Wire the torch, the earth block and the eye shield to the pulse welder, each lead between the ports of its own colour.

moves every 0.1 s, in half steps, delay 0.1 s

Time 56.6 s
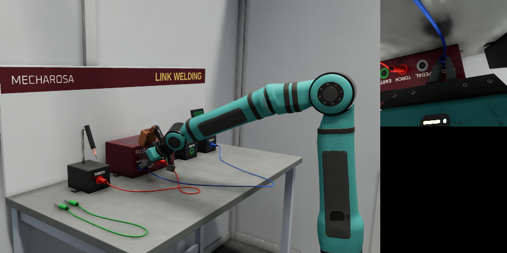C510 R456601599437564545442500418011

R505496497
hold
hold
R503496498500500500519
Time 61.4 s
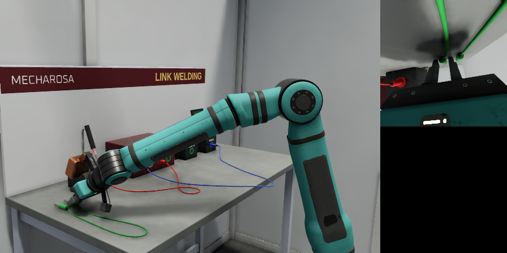C510 R412610522434564540449500414015

hold
R503490501
R503476501
R503456501
R502438499
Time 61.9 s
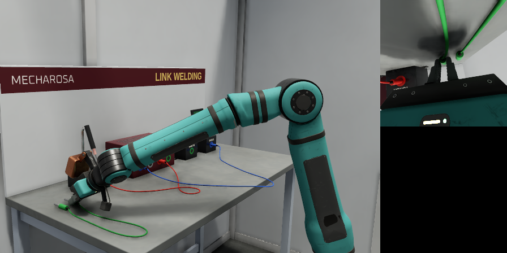C510 R412608522434564540448500414015

R502440499
hold
hold
hold
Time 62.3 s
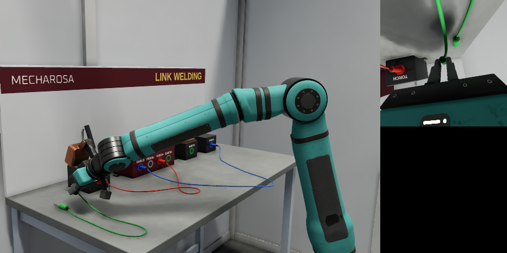C510 R412600522434564540448500414015

R503496501
hold
R516490492
R539482479
R569474482
R594472504500502500500
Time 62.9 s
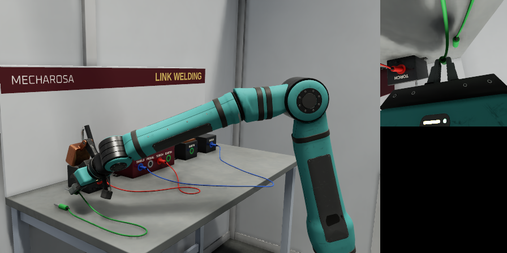C510 R414599521434564540449500414015

R601480544
R598490577
R588496599
R584498606500502500500
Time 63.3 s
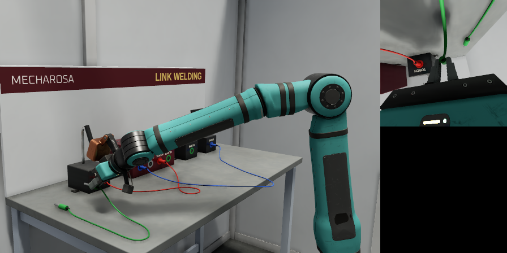C510 R430595526434563540448500415015

R583498609
R583498609502504499500
R583498608
R583498606
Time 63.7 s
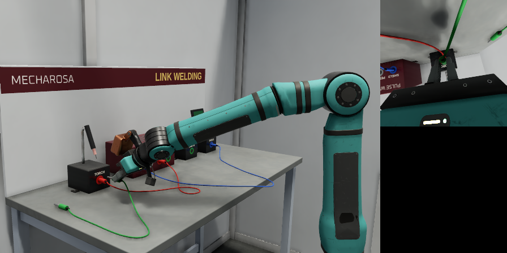C510 R444596544434563541447500415015

R583498606500502500500
R583496609500504500500
R583498609
R582498609
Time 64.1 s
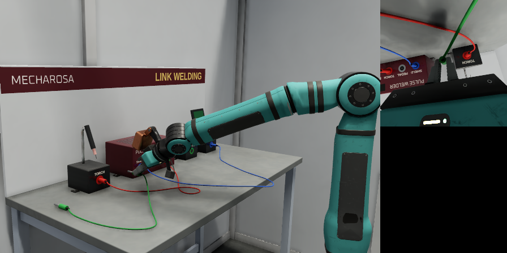C510 R458596563435564541446500416015

R584498608
R581498607500502500500
R581496607
R581500607502504499500
